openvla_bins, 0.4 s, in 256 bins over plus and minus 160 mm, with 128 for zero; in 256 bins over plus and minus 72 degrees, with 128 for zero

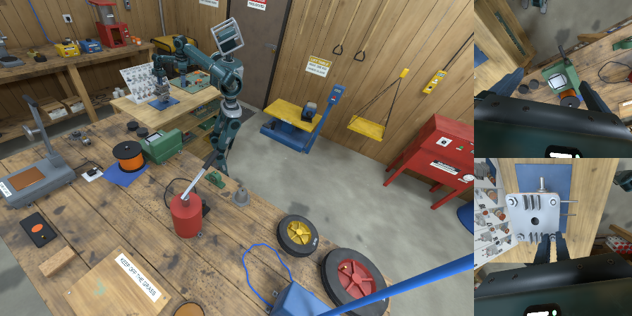R -668 -649 1725, -12 71 69, 92 34 -18, 12. L -327 -468 1199, -12 71 69, 25 70 -67, 110. Base. Camera 1887, 12 -71 -69

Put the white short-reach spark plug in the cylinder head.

128 128 128 128 128 128 63 128 128 128 128 128 128 255 128 128 128
